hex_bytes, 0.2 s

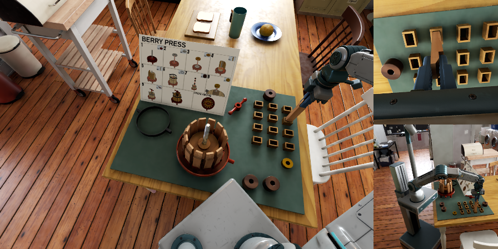R 474 596 431, -2 100 0, -23 0 -97, 10. Base. Head 52 61. Camera 763, 0 87 49, 100 0 0

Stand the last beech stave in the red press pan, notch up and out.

7A284D6EF7FD8007C7FFF800800800800800
